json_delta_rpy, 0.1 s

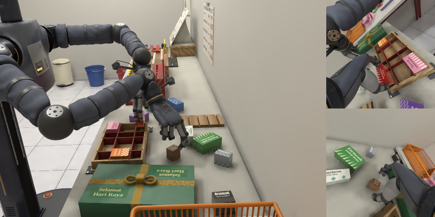R 622 -248 66, 0 0 -100, 71 -70 0, 66, tips 15 6 124, 24 87 125, 6 87 125, -10 40 66, -21 39 60. L 498 -75 92, 0 0 -100, -2 100 0, 59, tips 15 -11 125, 23 -85 126, 7 -85 125, -10 -42 56, -22 -42 51. Base. Camera 629 -1097 535, -4 92 -38, 100 2 -4

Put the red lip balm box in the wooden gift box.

{"right": {"grip": 0.66, "thumb": {"thumb_x": 0.1, "thumb_y": 2.4, "thumb_z": 0.0}, "index": {"index_x": 0.0, "index_y": -2.3, "index_z": 0.0}, "middle": {"middle_x": 0.0, "middle_y": -1.9, "middle_z": 0.0}}, "left": {"position": {"x": -0.2, "y": 0.4, "z": -3.3}, "grip": 0.46}}
